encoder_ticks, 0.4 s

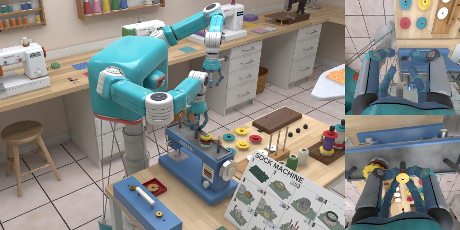R joints 82 52 -70 120 -88 89 169, 372 -151 275, 1 0 -100, -10 99 0, 20, tips 0 -16 123, 17 0 123, 0 17 124, -17 0 123. L joints 110 50 -87 114 -67 79 94, 367 107 362, 0 0 -100, 98 19 1, 41, tips 0 27 123, 28 0 124, 0 -27 123, -28 0 123. Torso joints 502. Base. Camera 702 -1425 1058, -29 83 -49, 95 33 0
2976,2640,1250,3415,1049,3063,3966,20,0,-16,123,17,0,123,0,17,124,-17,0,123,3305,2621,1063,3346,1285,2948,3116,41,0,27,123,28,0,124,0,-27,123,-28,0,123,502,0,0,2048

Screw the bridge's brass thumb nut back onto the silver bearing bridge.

2975,2640,1253,3414,1050,3065,3888,24,0,-19,124,19,0,123,0,19,124,-19,0,124,3305,2621,1063,3346,1285,2948,3116,41,0,28,123,28,0,124,0,-27,123,-28,0,123,502,0,0,2048
